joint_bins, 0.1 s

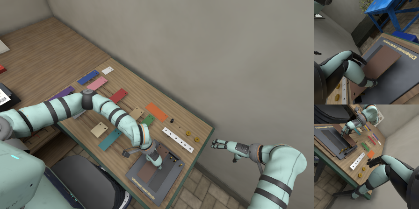R joints 75 69 -47 55 160 -121 -40, 554 -383 1025, 0 0 -100, 0 100 0, 81, tips 13 -10 103, 18 89 104, 3 90 105. L joints 78 14 -64 97 88 -75 25, 361 -176 915, 1 -1 -100, 0 100 -1, 34, tips 13 -8 104, 12 -71 105, 5 -37 53. Torso joints 224. Base. Camera 240 -190 1599, 47 24 -85, 61 -79 11

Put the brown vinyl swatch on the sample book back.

128 128 128 128 128 128 128 255 128 128 128 128 128 128 128 128 128 128 127 128 127 127 128 128 59 128 128 128 128 128 128 128 128 128 128 128 128 128
